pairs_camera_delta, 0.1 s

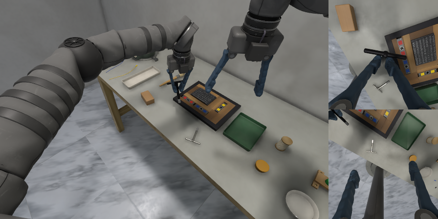R 196 -59 463, 0 66 75, 99 8 -7, 124. L 62 -94 728, -1 64 77, 97 -18 17, 10. Camera 1425, 0 -66 -75

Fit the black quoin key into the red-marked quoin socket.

R: position x=+0 y=+0 z=+0 | L: position x=+12 y=-8 z=-1 rotation rx=+8.0 ry=+4.8 rz=+7.2 grip=-10
